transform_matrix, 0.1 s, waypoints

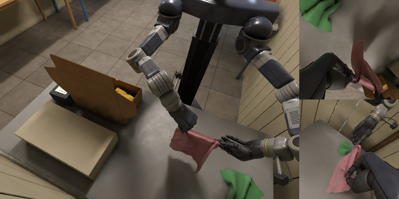R 575 50 1043, 0 0 -100, 8 100 0, 0, tips 10 44 121, 17 52 124, 6 45 62, -10 43 56, -22 42 51. L 585 210 1042, -14 -96 -26, -4 -26 97, 0, tips 12 -48 122, 22 -50 126, 3 -52 128, -13 -47 122, -28 -49 109. Base. Camera 918 31 1642, -55 -21 -81, -40 91 4
right matrix: -0.997 0.082 -0.001 0.575 0.082 0.997 0.002 0.050 0.001 0.002 -1.000 1.043; gripper: 0.000; thumb: 0.010 0.044 0.121; index: 0.017 0.052 0.124; middle: 0.006 0.045 0.062; ring: -0.010 0.043 0.056; little: -0.022 0.042 0.051
left matrix: 0.990 -0.038 -0.137 0.585 -0.143 -0.255 -0.956 0.210 0.001 0.966 -0.258 1.042; gripper: 0.000; thumb: 0.012 -0.048 0.122; index: 0.022 -0.050 0.126; middle: 0.003 -0.052 0.128; ring: -0.013 -0.047 0.122; little: -0.028 -0.049 0.109
base: 0.000 0.000 0.000

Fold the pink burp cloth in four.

right matrix: -0.996 0.086 -0.001 0.575 0.086 0.996 0.002 0.049 0.001 0.002 -1.000 1.043; thumb: 0.019 0.072 0.107; index: 0.023 0.023 0.106; middle: 0.006 0.045 0.063; ring: -0.010 0.044 0.056
left matrix: 0.990 -0.037 -0.137 0.584 -0.142 -0.262 -0.955 0.209 0.000 0.964 -0.265 1.042; thumb: 0.020 -0.079 0.104; index: 0.019 -0.029 0.116; middle: 0.006 -0.037 0.119; little: -0.028 -0.050 0.109
